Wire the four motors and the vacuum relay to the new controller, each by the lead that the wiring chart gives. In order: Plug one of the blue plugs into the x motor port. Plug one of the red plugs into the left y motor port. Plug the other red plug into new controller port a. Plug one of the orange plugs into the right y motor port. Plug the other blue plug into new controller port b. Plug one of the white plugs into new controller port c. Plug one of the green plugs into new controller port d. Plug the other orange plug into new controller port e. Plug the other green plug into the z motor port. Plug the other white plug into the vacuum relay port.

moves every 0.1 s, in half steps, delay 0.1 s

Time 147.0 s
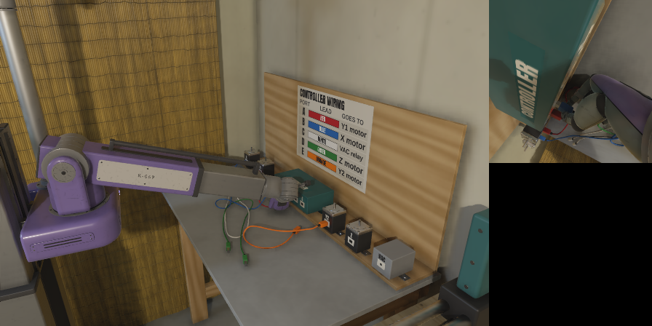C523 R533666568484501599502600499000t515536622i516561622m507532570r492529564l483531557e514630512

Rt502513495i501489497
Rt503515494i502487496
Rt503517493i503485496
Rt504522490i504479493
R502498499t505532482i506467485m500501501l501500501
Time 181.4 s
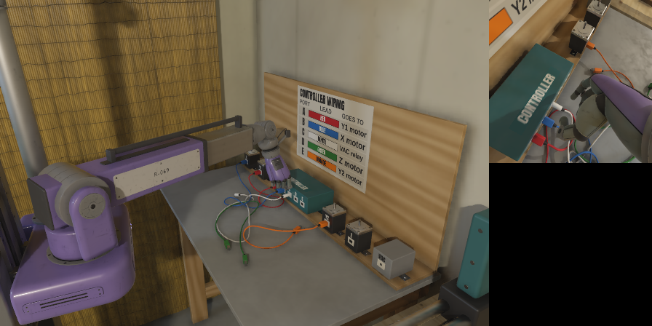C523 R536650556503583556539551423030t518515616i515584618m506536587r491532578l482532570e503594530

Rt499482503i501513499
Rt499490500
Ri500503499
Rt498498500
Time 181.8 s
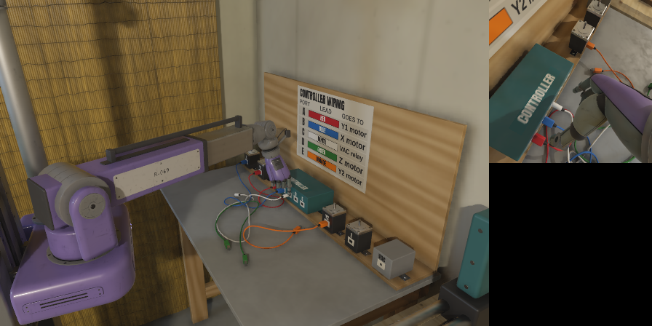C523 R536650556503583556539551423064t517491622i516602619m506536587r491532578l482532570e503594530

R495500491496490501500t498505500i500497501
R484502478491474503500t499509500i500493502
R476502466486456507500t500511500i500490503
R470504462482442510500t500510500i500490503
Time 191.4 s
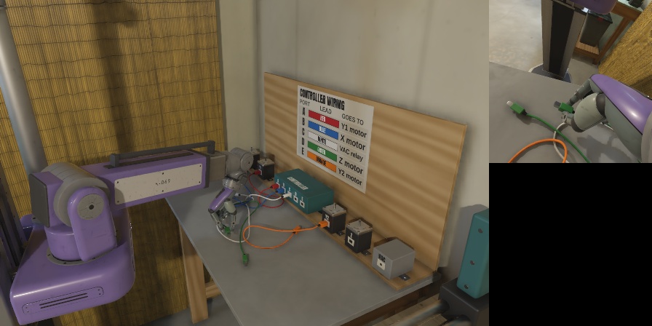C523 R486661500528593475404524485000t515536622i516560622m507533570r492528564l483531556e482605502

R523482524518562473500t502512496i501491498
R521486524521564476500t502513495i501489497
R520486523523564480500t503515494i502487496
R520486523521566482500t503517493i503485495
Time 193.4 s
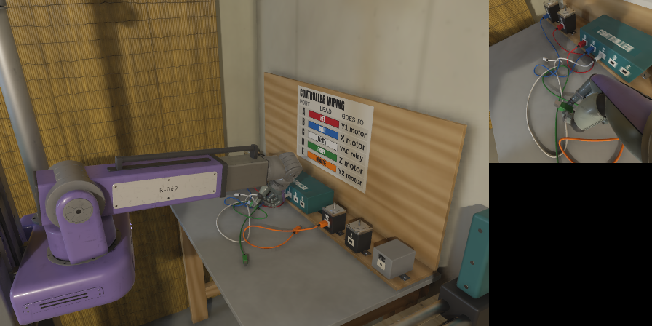C523 R511655524429570500544545578000t516537621i516560622m507533570r492528564l483531556e514604487

R523504511497560535500
R521506512498560537500
R519504512498560537500
R519504512498558537500
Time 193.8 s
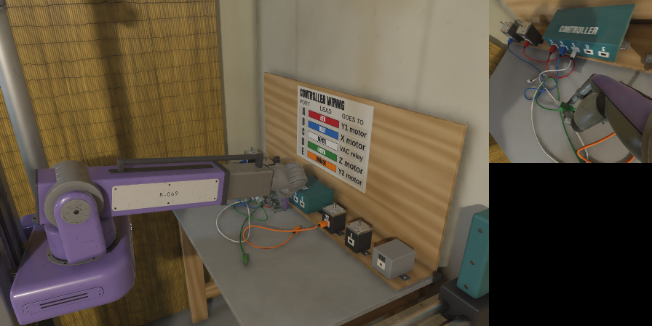C523 R516655528420550533560560553000t516537621i516560622m507533570r492528564l483531556e517610482

R520506514497558541500
R519506517498556543500
R519508517499556545500
R519510519499556545500
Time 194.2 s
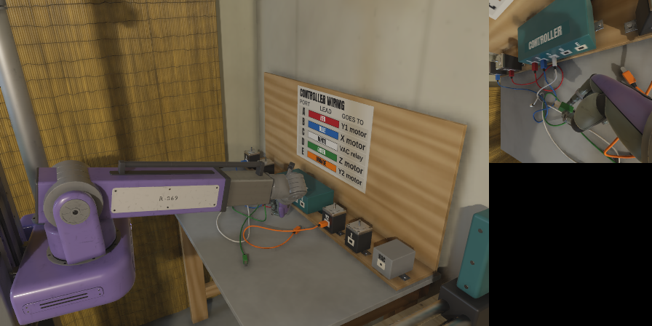C523 R520656533429527564555579527000t516537621i516560622m507533570r492528564l483531556e517615479

R521512518499554547500
R523516517500550549500
R525520517500550549500
R525522517500548549500
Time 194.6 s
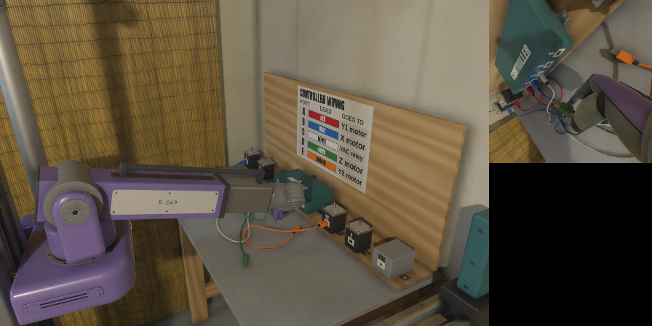C523 R526659538453506588530595509000t516537621i516560622m507533570r492528564l483531556e516621479

R522522516501544546500
R522518516501536540500
R519516512500524525500
R513512508500512513500
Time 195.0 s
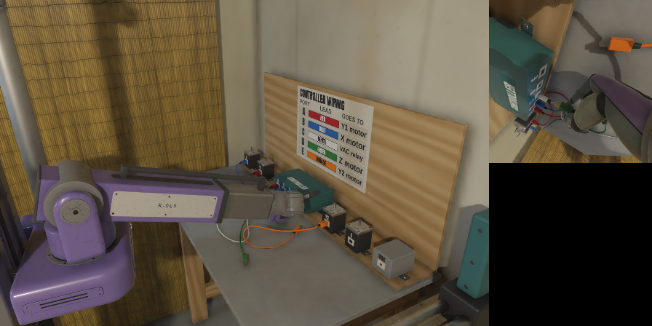C523 R531663543480496598501600505000t516537621i516560622m507533570r492528564l483531556e516628480

R507504502t501513495i502484495
R502500499t501507498i502490498m500500499
Rt500505498i501492498
hold
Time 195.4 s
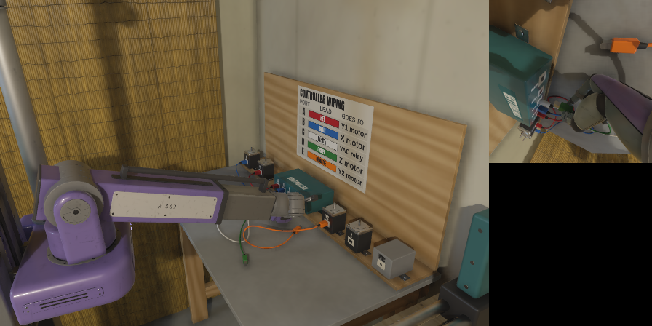C523 R533664544484495599498600505000t516536621i516561622m507533570r492528564l483531556e518630481

Rt501507497i501493498
Rt501509497
hold
hold
hold
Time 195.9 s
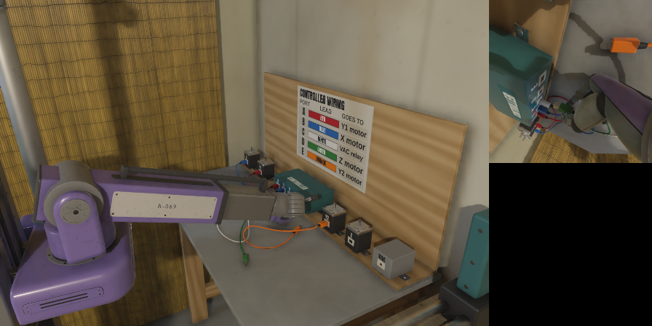C523 R533665544483495598498600505000t515535621i516559622m507533570r492528564l483531556e517630481

R514502504499500503500
R529508509
R532510512499500504500
R527508510
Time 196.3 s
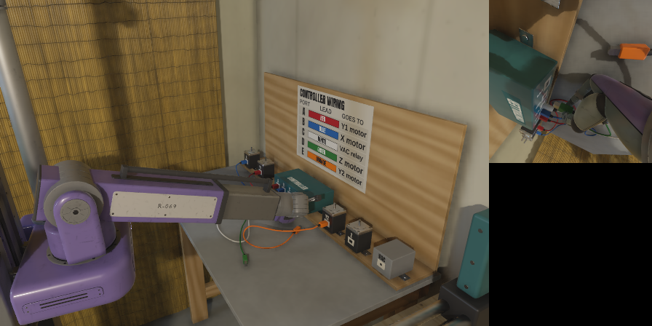C523 R538666546483496599496600504000t515535621i516559622m507533570r492528564l483531556e523631484

R522504507
R516500505m500500501
R516500505t501511497i501491498
R515500506t502513496i502489497
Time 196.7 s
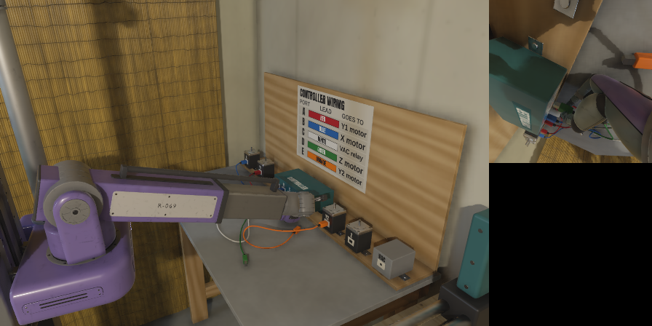C523 R541667547484496599495600503000t515535621i516559622m507533570r492528564l483531556e526632485

R510500503t502515494i502487496
Rt503517493i503485495m500500499
Rt503518493i503482494
Rt504517493
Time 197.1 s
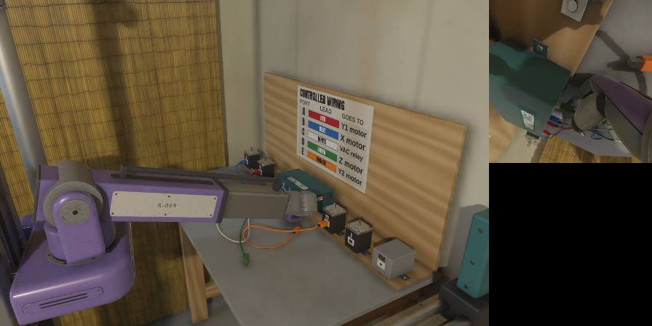C523 R543667548484496599495600503000t515537621i517560622m507533570r492528564l483531556e528632486

hold
hold
R501498502t505525488i505472489m500500501l501500501
R501498504t506532482i507465483
R504498505t506533481i507464482
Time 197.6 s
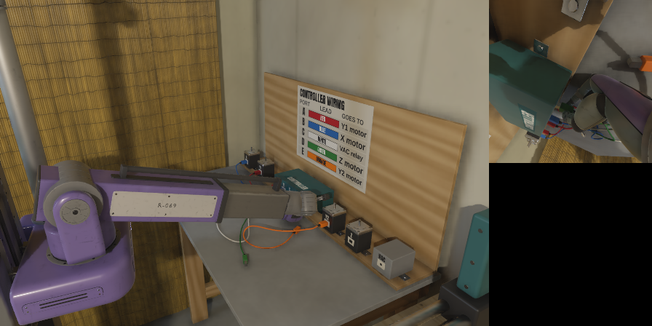C523 R543667548484496599495600503000t515537621i516560622m507533570r492528564l483531556e528632486

R506496504t507534481i508463482
R508494506i508463481m500500499
R511492507
R513492506
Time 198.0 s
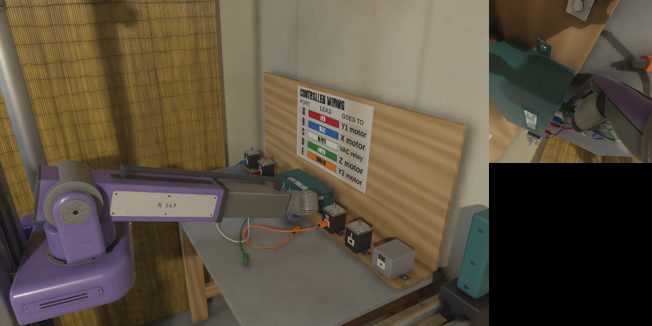C523 R544666549483496598495600503000t514538621i516560622m507533570r492528564l483531556e529632487

R515492507
R515494507
R513494506
Rt507533480i508462481
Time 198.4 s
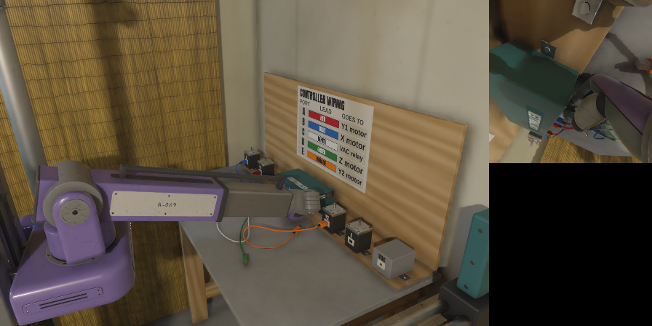C523 R545666550483496598495600503000t513539621i516561622m507533570r492528564l483531556e531631488

hold
R503496503
R497496499
R496498499
R496496499
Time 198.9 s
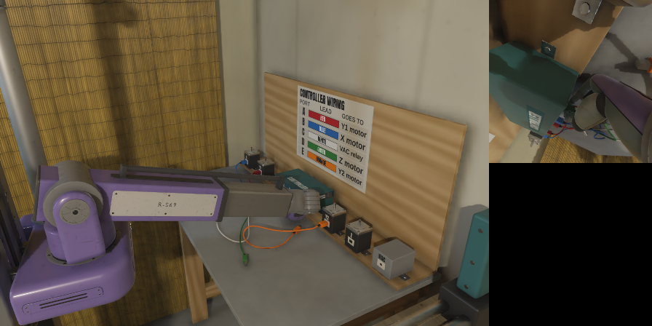C523 R545666549483496599495600503000t513540620i516562622m507533570r492528564l483531556e530631488

hold
R497496499
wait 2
Rt503518492i504479494r500500499
Rt499500500i500501500r500501500l500500499
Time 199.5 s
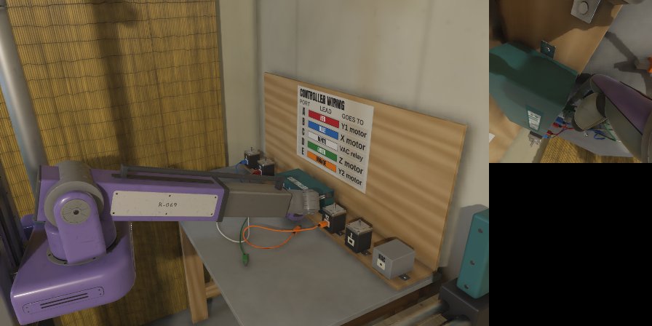C523 R545666549484496599495600504000t514539621i516562622m507533570r492528564l483531556e530631487

Rt500499500r499500500l499500500
Ri499500500r500499500l500500501
Rt500499500i499500500r500499500l500500501
Rl501500500
Rt500495500i499504500m500500501r500501500l501500501
Rt500490500i499507500m500500503r500500503l500500506
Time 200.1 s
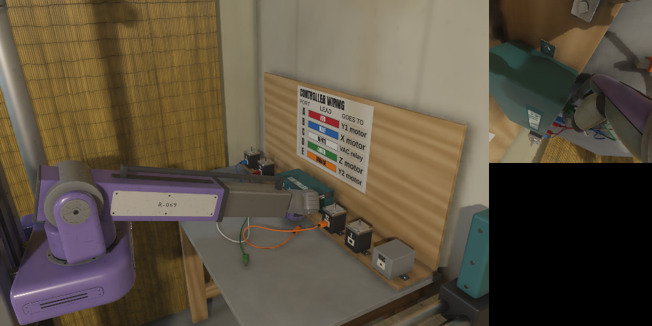C523 R545666550484496599495600504000t514537621i516565623m507533570r492528565l483531557e530631487

Rm499502511r499502507l500500508
Rt501494501i500502500m500501507r499501506l499501510
Ri500499500m499502510r499501504l499501505
R499498498i500497500m500502507r500501503l499501504
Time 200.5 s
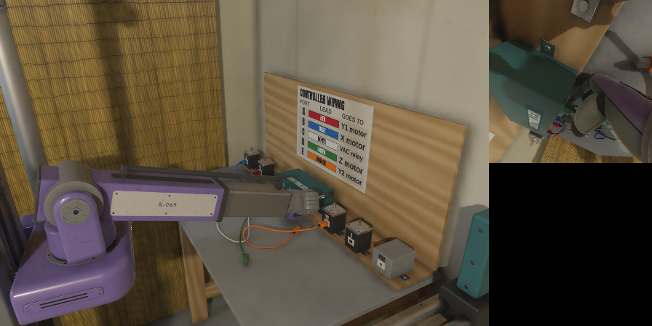C523 R544666550484496599495600504010t514528621i515571623m507534578r492529572l483531564e529631487

R500500494m500502507r500501503
R501500485m500501503r500501503
R502498470m500501502r500501503l501501502
R502492457l501500503
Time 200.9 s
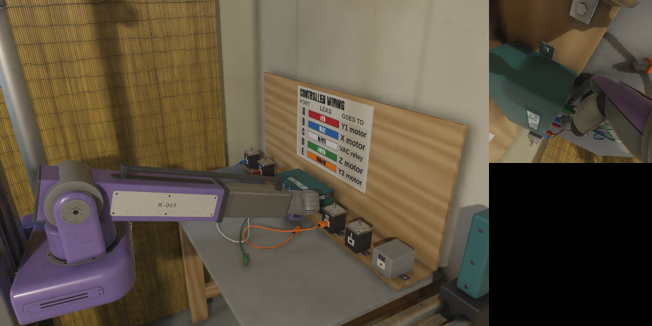C523 R545666548483496599495600504010t515527622i515568623m507536586r492531576l481532568e530632486

R503472459496498495500
R500442470487496486500
R497430473472496474500
R494438464458498464500
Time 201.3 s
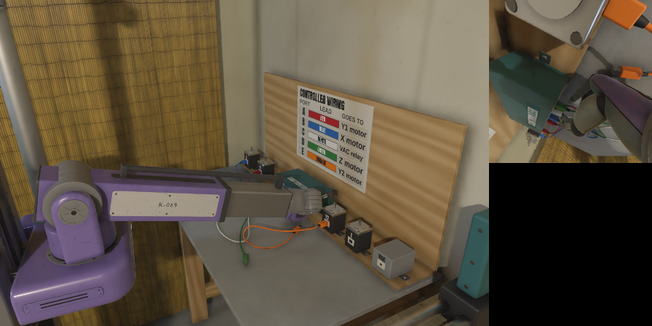C523 R545661541482501598500600499011t515527622i515568623m507536587r492531578l482532570e529625481

R491458455448498459500
R487476450445498458500
R489486449447498457500
R489490451446498455500
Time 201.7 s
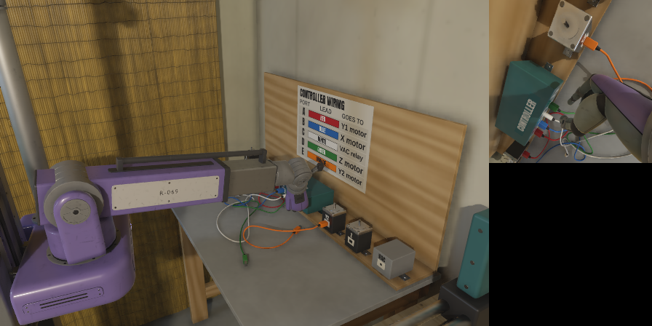C523 R544653532486539591528590466011t515527622i515568623m507536587r492531578l482532570e518605483

R489492451446496455500
R487494450446494455500
R487504450448492454500
R488520453446490455500
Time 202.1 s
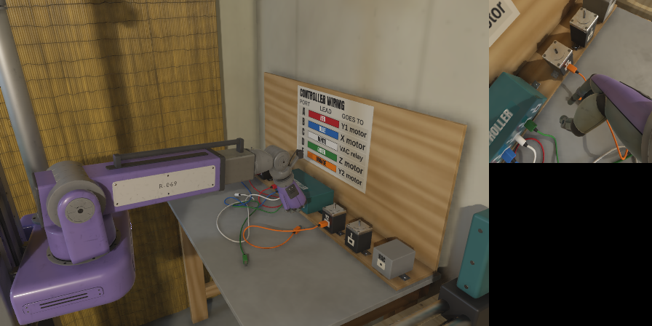C523 R543653520501572569554558439011t515527622i515568623m507536587r492531578l482532570e503599487

R490536459448488459500
R493546467452486464500
R494542477463488473500
R496532489475492483500
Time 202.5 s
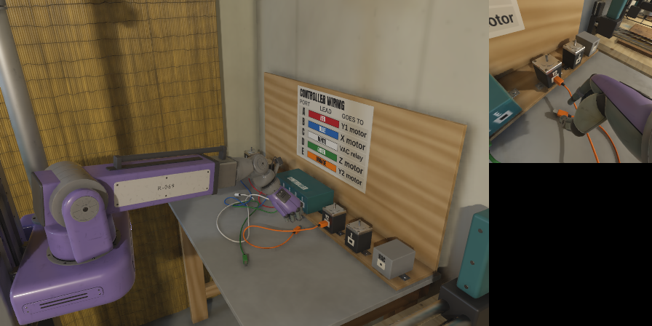C523 R542660510521589541571515431011t515527622i515568623m507536587r492531578l482532570e490608491

R497520497487494492500
hold
hold
hold
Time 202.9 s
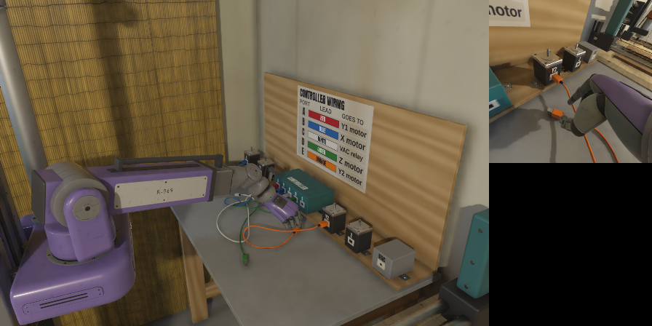C523 R542665508526591531575501434011t515527622i515568623m507536587r492531578l482532570e487614493

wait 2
R506512506500498500500
R513526514500496500500
R510532511
R505530502
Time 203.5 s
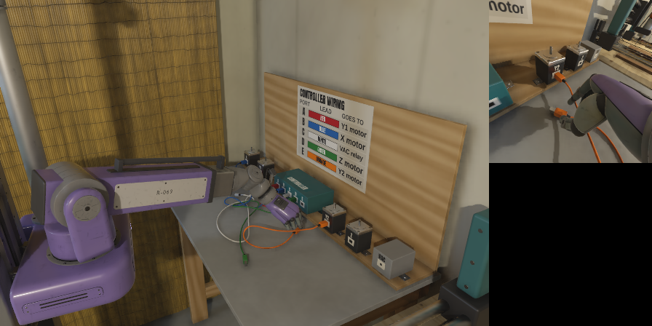C523 R543668510526591531576501435011t515527622i515568623m507536587r492531578l482532570e488616495

R499524498
R499516498
R500506500
hold
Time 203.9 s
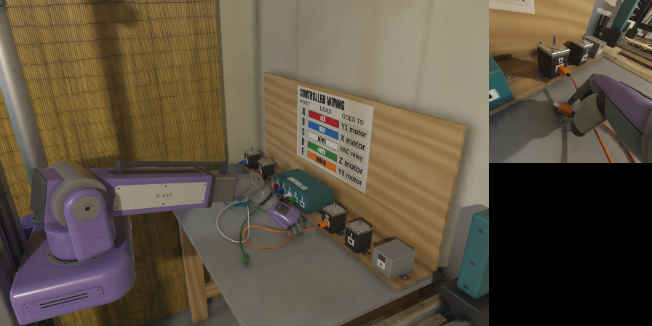C523 R544673511526591531576501435011t515527622i515568623m507536587r492531578l482532570e489621495

hold
Rt500503500i500498500
Rt500505500i500497500
Ri500496500
Rt500505500i501496499
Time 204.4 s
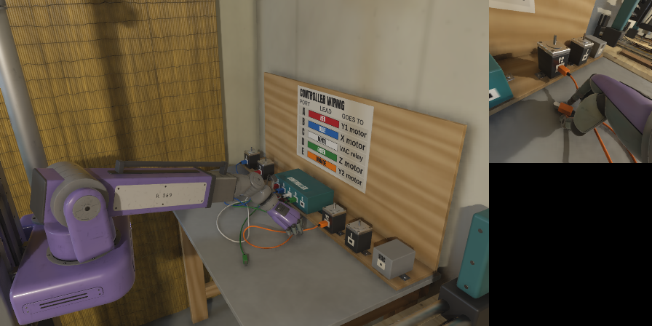C523 R543673511526591532576501435008t515529622i515566623m507536587r492531578l482532570e489621495

Rt500504500i501495499
Rt499504500i500499500
Rt499505500i499503501
Ri499502501
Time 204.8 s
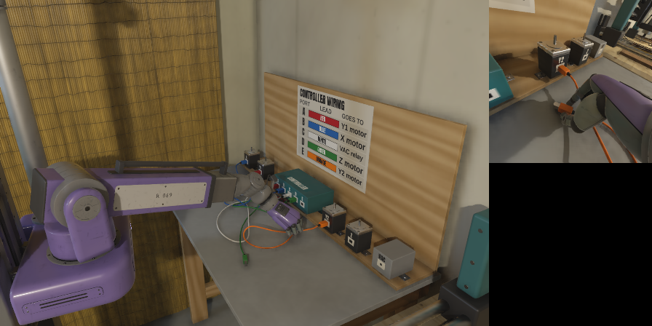C523 R544673511526591532576501435001t516533622i516562622m507536587r492531578l482532570e489621495

Rt499504500i500498500
Ri501496499
R501500496i500499500
Rt500508497i501493499m500500499r500500498
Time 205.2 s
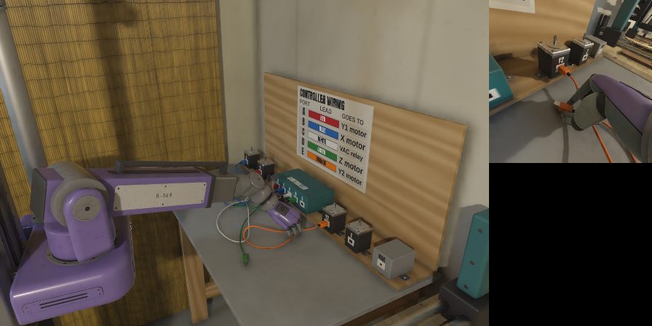C523 R543673511526591532576501435000t516536623i516563622m507536587r492531578l482532570e489621495

R501502497t501515493i502486496m500498496r500499496l501499497
Rt501520491i503480494
Rt501518493i503482495m500498496r500499496l502499496
Rt501519492i503481494m500498496r500499496l502500496
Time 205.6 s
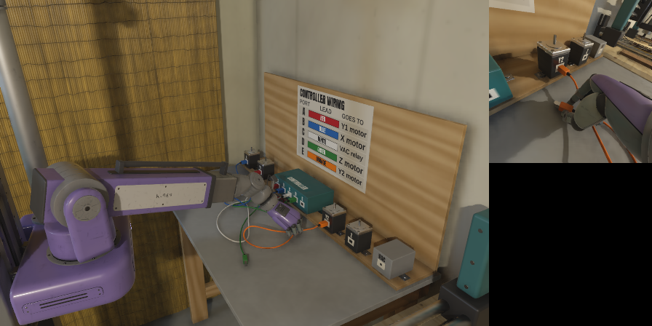C523 R544673511526591531576501435000t516538622i516561622m507535584r492531576l482531568e489621495

Rm500498496r500499496l502500496
Rt501520491i503480494m500499496r500499496l501499496
R499496498m500499496r500499496l500499496
R499492498m500499496r500499496
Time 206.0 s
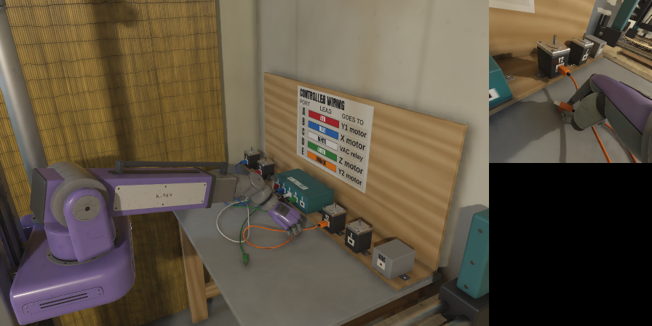C523 R544673511526591531576501435000t516538622i516561622m507533580r492530572l484531563e489621495

R499484498t501518493i503483495m500499496r500499496l500500498
R499474498t501513495i502490497m500499496r500499496l501501498
R499464498t500511496i501492498m500499496r500500496
R500462500m500500497l500501499
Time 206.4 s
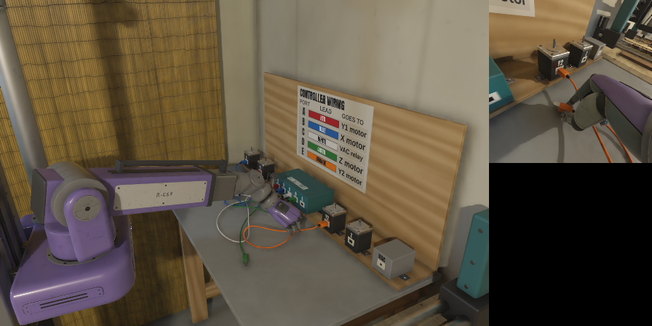C523 R544669511526591531576501435000t516537622i516560622m507532574r492528567l484530558e489617495

R500470500
R499478498m500501498r499501497
hold
hold
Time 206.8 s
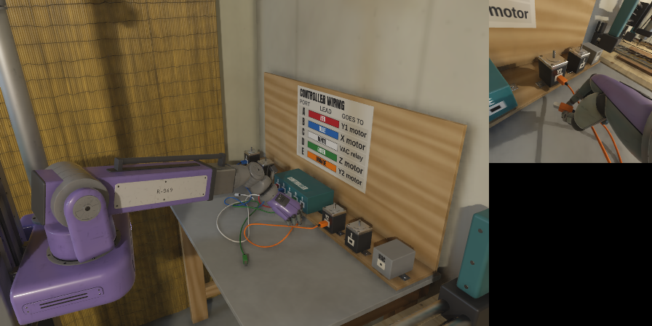C523 R544664511526591531576501435000t515537622i516561622m507532571r492529565l483531557e489613495

R501498497
hold
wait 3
R497484503513506508500
R493470511529510517500
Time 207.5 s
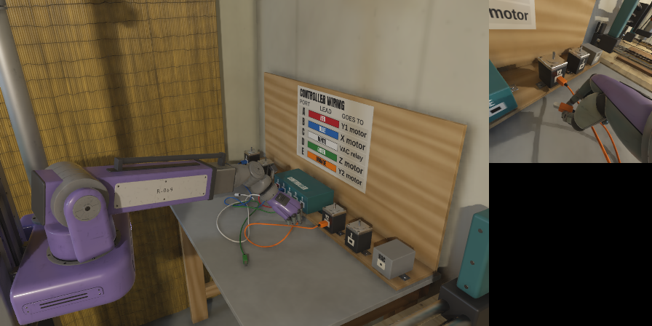C523 R544664511526591531576501435000t515537622i516561622m507533570r492529564l483531557e489613495

R493462515543514527500t502513496i502490498
R491462518550516536500t502515495i502488497
R489472523554514541500t502517494i502486496
R485482529555512542500t502518493i502485496l501500500
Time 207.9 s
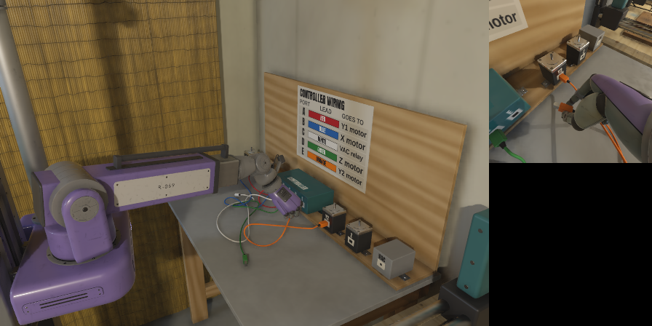C523 R541656516511581558564539433000t515537623i516561622m507533570r492529564l483531557e496602489

R484492533555510542500t503519492i503484495
R484500533556510544500t503519492i503482495
R485512531556510544500i502483495
R485520531556510544500t503519492i502481494
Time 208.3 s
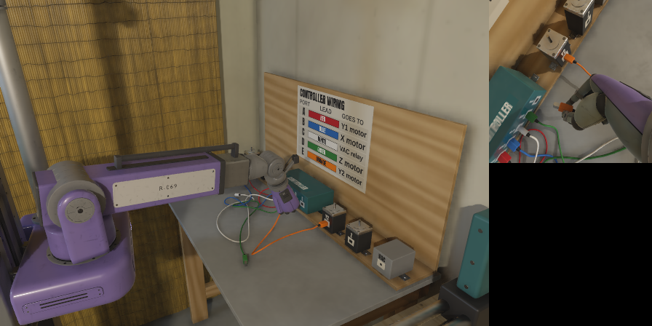C523 R537655524498558582544574449000t515538622i517561622m507533570r492529564l483531556e502602483

R493530528554510545500i502483495
R503536527551510544500t503518492i502484495m500500499
R515538520547512539500
R522538516541512532500t503517493i502486496
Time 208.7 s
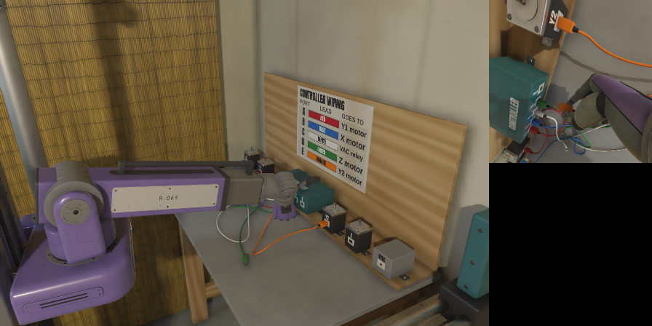C523 R536659531492521598512597480000t515537622i516561622m507533570r492529564l483531556e511615477

R524530509526506521500t503519492i503481494
R519518506511502509500t503520491i503480493
R510508503t503517493i503482495
Rt503512495i502489497
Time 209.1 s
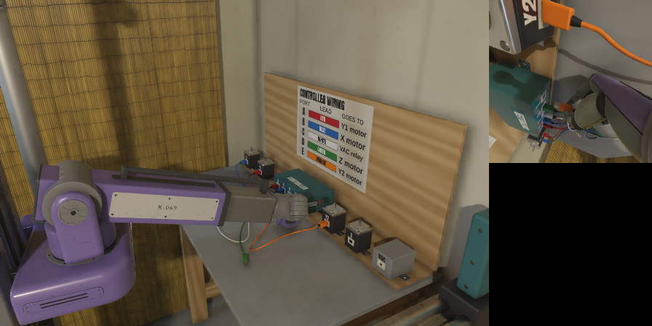C523 R540665535496500600495600500000t515538622i516561622m507533570r492529564l483531556e518628475

Rt502510497i501490498
Ri501491498
Rm500500501r500500499l501500501
Ri501492498
